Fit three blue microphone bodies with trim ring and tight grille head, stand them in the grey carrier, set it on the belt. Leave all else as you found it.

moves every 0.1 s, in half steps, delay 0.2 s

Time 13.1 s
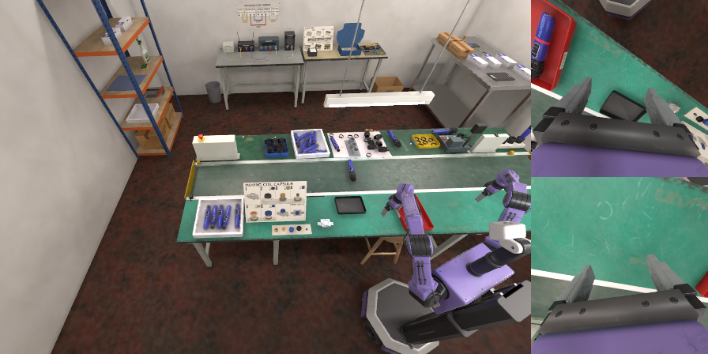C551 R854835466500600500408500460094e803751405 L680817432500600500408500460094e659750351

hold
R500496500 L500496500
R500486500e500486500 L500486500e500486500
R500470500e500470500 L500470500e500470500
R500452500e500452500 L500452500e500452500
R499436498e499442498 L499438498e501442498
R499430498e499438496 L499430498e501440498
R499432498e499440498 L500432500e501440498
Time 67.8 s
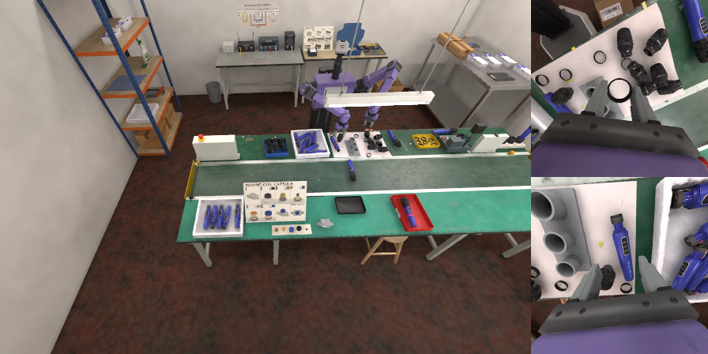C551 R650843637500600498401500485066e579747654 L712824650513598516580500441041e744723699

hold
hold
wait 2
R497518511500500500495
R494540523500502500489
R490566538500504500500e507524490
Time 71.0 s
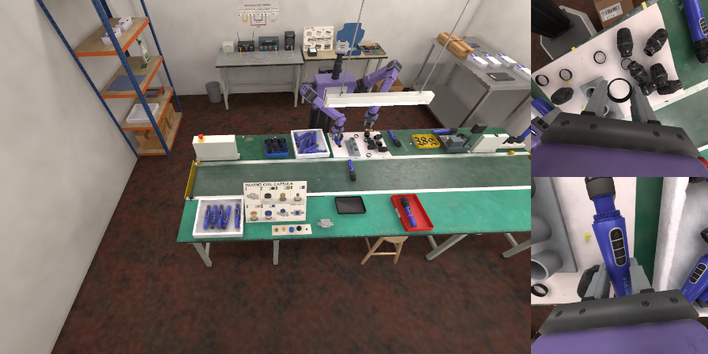C551 R647856645501600497401500485036e580750653 L712824650513598517580500441041e744724699

R484468496472588504500
R484478496469596507500
R481480497470600511500e591432557
R477482498471600515500e598446560
R473482501472602520500e599462557
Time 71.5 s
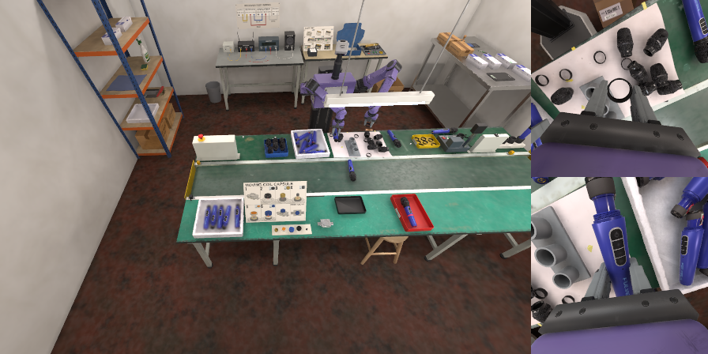C551 R645844645496599485403500525036e584735661 L712824650513598517580500441041e744723698

R470484502476600524500
R471482506479602527500e588494539
R471482508483600528500e561516510
R472482512486602531500e533538478
R470484513490600532500e516550460
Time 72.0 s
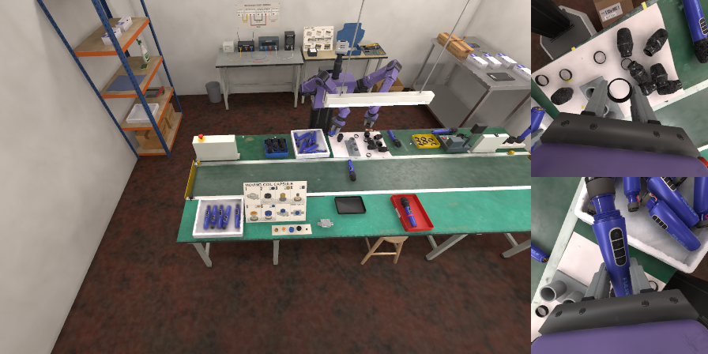C551 R639841645470593479441500581036e602727672 L712824650513598517580500441041e744724699

R471486515497600534500e505560451
R473486516501596533500e501558454 Le506506500
R483490513503570524500e498546465 Le529524498
Le553548495
Le571568492
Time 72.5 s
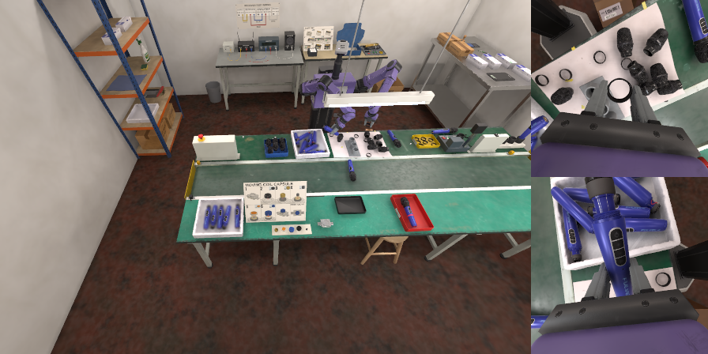C551 R634838647444583504506500600036e606735666 L712824650513598516580500441041e744724699

Le575578493
R500498500 Le569584493
R498498501501506502500 L498498499e556578490
R493494504503532510500e502514491 L477488494e524546483
R489490512507562519500e496530478 L451474487e487508470
